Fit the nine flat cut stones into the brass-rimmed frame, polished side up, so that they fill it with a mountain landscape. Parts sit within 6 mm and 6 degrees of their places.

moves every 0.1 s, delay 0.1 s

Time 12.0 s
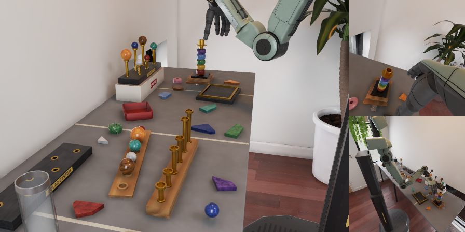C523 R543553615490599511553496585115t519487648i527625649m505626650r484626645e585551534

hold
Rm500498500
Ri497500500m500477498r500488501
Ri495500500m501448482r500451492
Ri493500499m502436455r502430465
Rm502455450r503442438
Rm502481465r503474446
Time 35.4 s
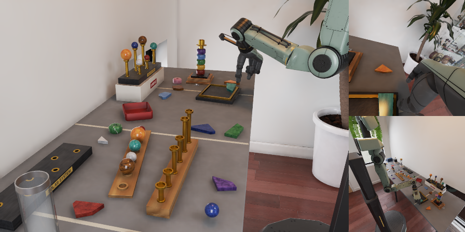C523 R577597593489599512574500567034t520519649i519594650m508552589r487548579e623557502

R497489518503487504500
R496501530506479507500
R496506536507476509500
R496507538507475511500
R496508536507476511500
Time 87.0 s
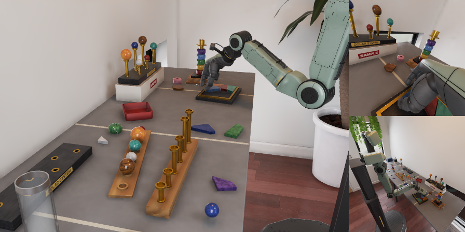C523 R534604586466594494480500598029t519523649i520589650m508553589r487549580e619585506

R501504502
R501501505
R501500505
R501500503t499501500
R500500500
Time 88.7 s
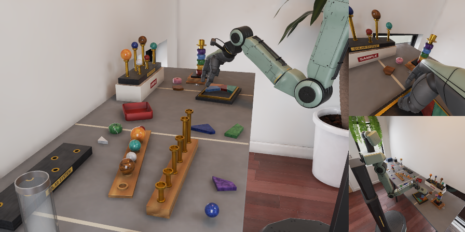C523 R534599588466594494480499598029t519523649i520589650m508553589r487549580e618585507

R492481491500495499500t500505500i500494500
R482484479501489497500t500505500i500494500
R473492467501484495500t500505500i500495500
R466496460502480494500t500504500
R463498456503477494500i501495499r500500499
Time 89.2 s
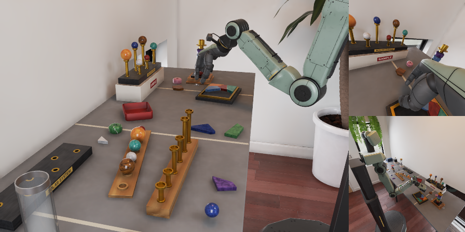C523 R525593576473596490461499592019t519529649i520582650m508553589r487549580e614584509

R463499454503477494500t500501500i500499500r500499500
R463499453503477495500t500501500r500500501
R463500452504477495500r500500501
R463499452504478496500
R463500452504478496500
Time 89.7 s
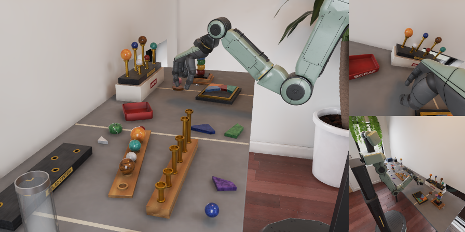C523 R505592550489599489426499567016t519531649i520581650m508553589r487548580e604583509

R464500452505477497500
R464500451506477497500
R464500451506478498500
R464501452506478498500
R464502452506478499500
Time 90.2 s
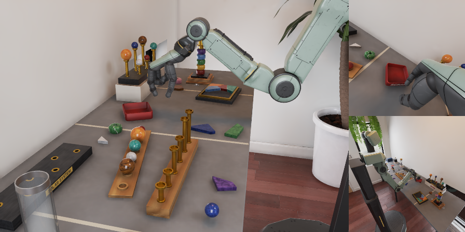C523 R486592523499600499405499530016t519531649i520581650m508553589r487548580e591579506

R464502451506478500500
R464502452506477500500
R465503452506477501500
R465505453506477502500
R465506453506477502500
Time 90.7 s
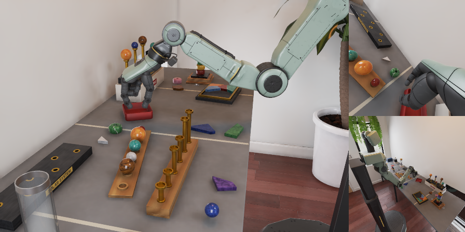C523 R467594497498599511401500487016t520531649i520581650m508553589r487548580e577572499

R465507454506477503500
R467508458506478504500
R471509462505480504500
R475510469503484503500
R480512476502487503500
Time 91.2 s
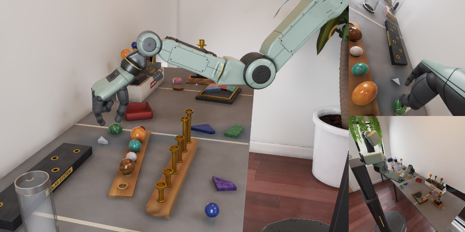C523 R449598473488597520414500448016t520531649i520581650m508553589r487548580e563563491

R487513484501491503500
R493512491500495502500
R497507497
R499503500500499501500
hold
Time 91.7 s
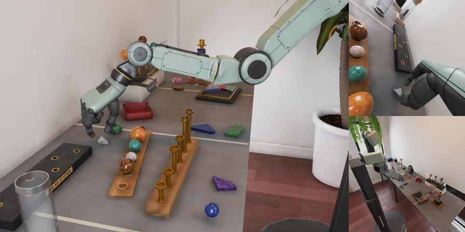C523 R443603467483596520421499438016t519531649i520581650m508553589r487548580e558558489

hold
hold
R501507500500499500500
R502515500500497500500
R501515500
R500509500
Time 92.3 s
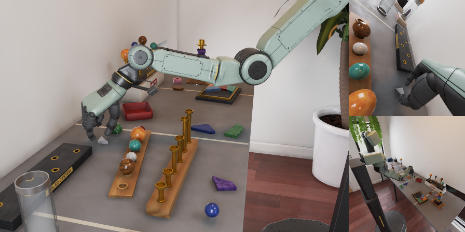C523 R444607467482596520423499436016t519531649i520581650m508553589r487548580e559559489

R500504500
hold
hold
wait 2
Rt500504500i500495500
Rt501507500i501494500
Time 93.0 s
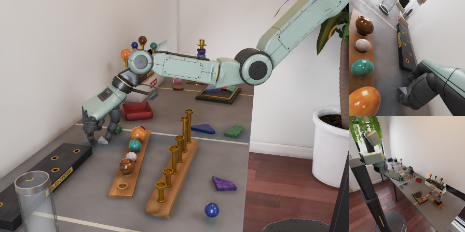C523 R444609467482596520423499436016t519532649i520581650m508553589r487548580e559559489

Rt501508500i501493500
R500502500t500505500i501493500
Rt500501500i500497500
Rt501504498i501494498m500500499r500500499
Rt501508498i502491497m500500496r500500496
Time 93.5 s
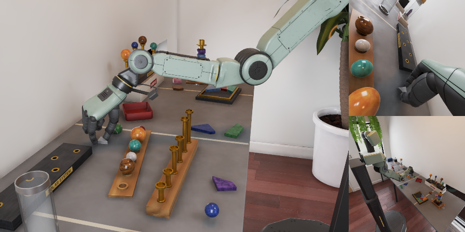C523 R443609467481596520423498436008t519537649i521575651m508553589r487548580e559559489

Rt501511497i502489496
Rm500500496r500500496
Rm500500496r500500497
Rm500500496r500500497
Rm500500496r500500497
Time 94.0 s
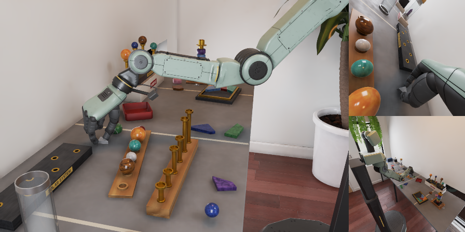C523 R443609467482596520423499436006t519538649i521574650m508553583r487548574e559559489

Rm500500496r500501497
R501495501
R502485502m500500497r500501497
R507475508499502500500t502509498i501491498m500501497r500501497
R517471519499505501500t502506499i501495499
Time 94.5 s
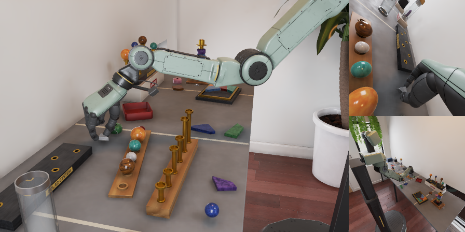C523 R444605467482596520423499436007t519538649i521574650m509553578r487550570e560559489

R526475529498508501500m500500501r500501500
R533483537497510501500t501507498i501494498
R537489541498511502500t501509498i501492498m500500501
R540493544498512502500i501491498m500500499r500501499
R540496545498513502500t501510497i501490497
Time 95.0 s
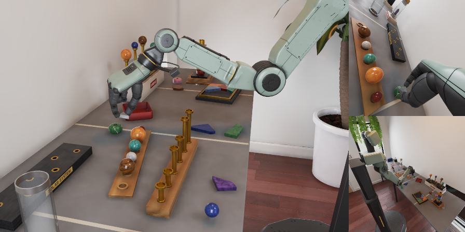C523 R461594486481596519413492450007t520538649i521574650m509553578r487551569e573570495

R540497545499513502500t501511497i501489497
R540498545500512502500m500501499r500500499
R540499545500512502500
R540500546500513502500
R540501546500513502500
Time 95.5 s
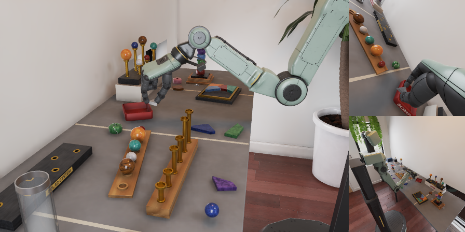C523 R483592511480596521405486472007t520538649i521574650m509554576r487551568e595580501

R540501545500512502500
R540501545500512503500
R539501546501513503500
R539502546501513502500
R540503545501512502500
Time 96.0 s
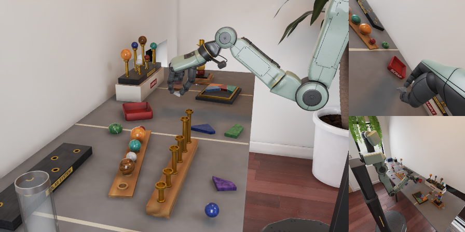C523 R504593536480595525402480495007t520538649i521574650m509554576r487551567e614585502

R540503545501512503500
R540504545501512503500
R539505546501512502500
R538506544502512502500
R535506540502511502500
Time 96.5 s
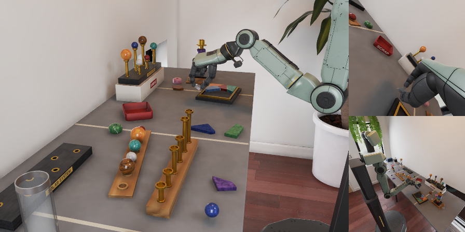C523 R526594561480593530405475516007t519538649i521574650m509554576r487551567e627586498

R531507535501509502500
R525507529501507502500
R519508522501506501500
R513508515501505500500t501509498i501491498
R508507509t502508498i501492498
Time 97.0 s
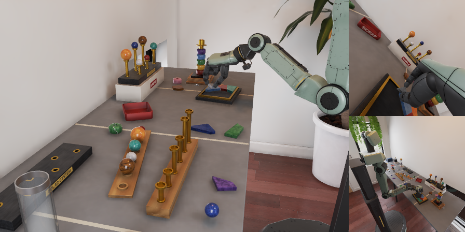C523 R540598577481592533409471529007t519538649i521574650m509554576r487551567e631586493

Rt501505499i500495499m500499501r500500501
Rm500499502r500499502
Rm500499503r500499503
Rm499500503
hold
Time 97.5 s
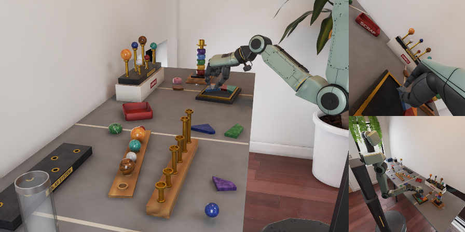C523 R541599579482592534409471530007t520537649i521574651m509553578r487550570e632586493

hold
R500503500
R499507500
R499509500
R500509500
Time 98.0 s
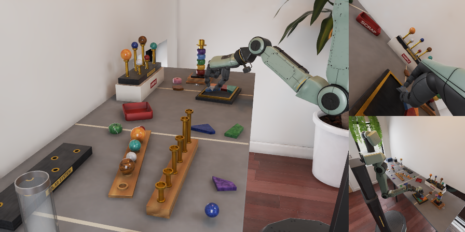C523 R541602579482592534409471530007t520537649i521574651m508553580r487550571e632586492

R500506500
R500503501
hold
R499501502
R499501502
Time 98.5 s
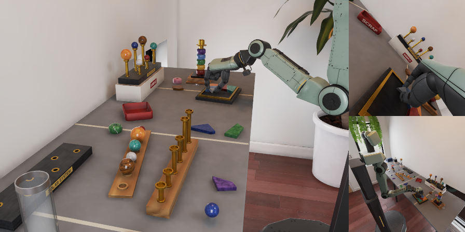C523 R541604579482592534409471530007t520537649i521574651m508553580r487550571e632586492

Ri501494498m500500501r500500501
Rt501507498i501493498
Rt501508498i501492498m500500499r500500499
Rt501509498i501491498m500500497r500501498
Rt501510497i502490497r500501497
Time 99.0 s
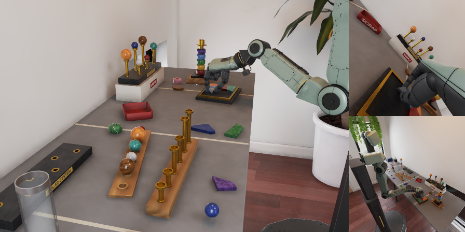C523 R541604580482592534409471530007t520538649i521574651m508553579r487551571e632586492

Rt500508498i501492498
Rt500503499i500498499m500500501r500499501
Rt500499500i500501500m500500502
Ri500501500
Rt500498500
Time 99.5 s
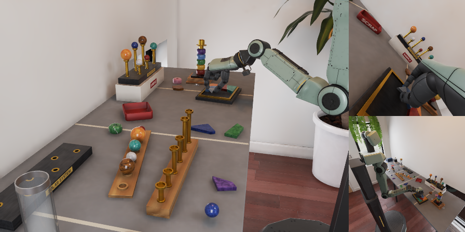C523 R541604580482592534409471530008t520537648i521576651m508553579r487550570e632586492

Ri499500500
Rt500495500i499503499
hold
Rt501495501i500502500
Rt501495501
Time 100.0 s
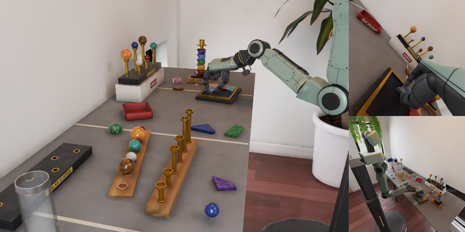C523 R541604580482592534409471530012t519535648i520579650m508553579r487550570e632586492

R500499500t501495501
R500494500t501495501
R500489500
R500491500t500501500m500500502r500499503
Rt499503500m500499506r500499506
R500499500i500499500m500499506r500499507
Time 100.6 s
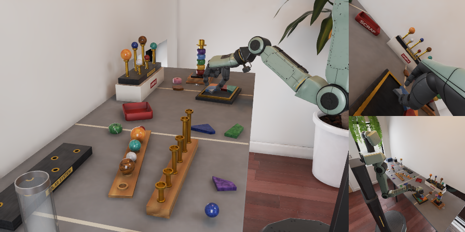C523 R541601580482592534409471530016t520531649i521579651m508553580r487550571e631586493

Rt499502500m500501504r500499506
Rm500500503
Rm500500503
Rm500500503r500500501
Rm500500503
hold
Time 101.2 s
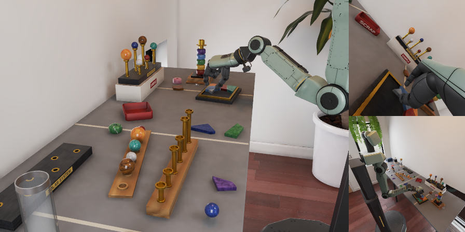C523 R541600580482592534409471530013t519534649i521579651m508552588r487548579e631586493

R500497500e500497500
R500492500e500492500
R500486500e500485500
R500481500e500481500
R500476500e499480501
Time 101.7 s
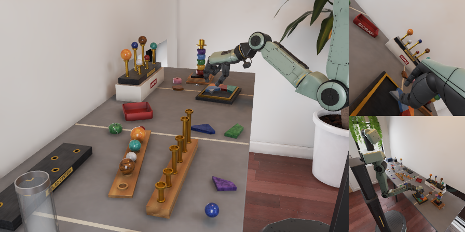C523 R541596580482592534409471530012t519534649i521579651m508552590r487548580e631582493

R500475500e499480501
R500477500e499480501
R500479500e500480500
R500480500e500480500
R500481500e500480499
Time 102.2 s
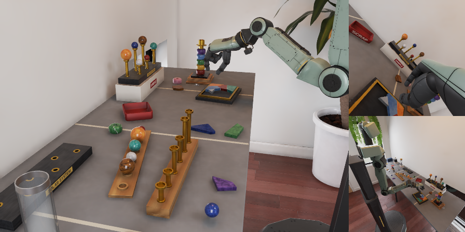C523 R541583580482592534409471530012t519534649i521579651m508552590r487548580e631571494

R500481500e500480499
R500480500e500480500
R500480500e500480500
R500480500e500480500
R500481500e500480499
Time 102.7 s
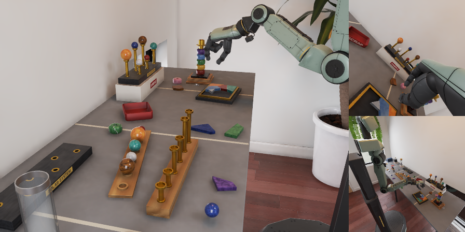C523 R541571580482592534409471530012t519534649i521579651m508552590r487548580e631560494

R500480500e500480500
R500480500e500480500
R500480500e500480500
R500481500e500480499
R500483500e501480499
